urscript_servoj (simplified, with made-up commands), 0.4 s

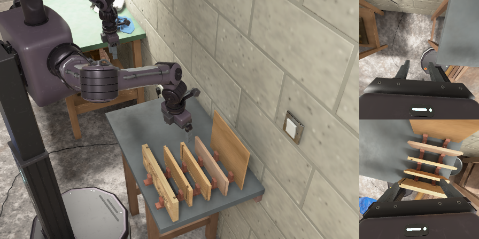R joints 23 120 -38 127 -54 16 -67, 336 -421 288, 14 10 -99, 9 -99 -9, 110. L joints 117 49 -129 114 -67 9 -41, 435 234 240, 0 0 -100, -22 -98 0, 50. Torso joints 847. Base. Camera -290 -1264 1286, 45 59 -67, 80 -60 0
right: servoj([0.4078, 2.0866, -0.6650, 2.2172, -0.9505, 0.2837, -1.1696])
right: rq_move(0)
left: servoj([2.0389, 0.8539, -2.2437, 1.9891, -1.1689, 0.1523, -0.7240])
left: rq_move(139)
set_torso([0.847])
set_base([0.000, 0.000, 0.0000])

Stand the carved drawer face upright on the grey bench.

right: servoj([0.6120, 2.0536, -0.8928, 2.2518, -1.0436, 0.1754, -1.6630])
left: servoj([2.0385, 0.8530, -2.2437, 1.9881, -1.1688, 0.1521, -0.7241])
set_base([0.000, 0.000, -0.0001])
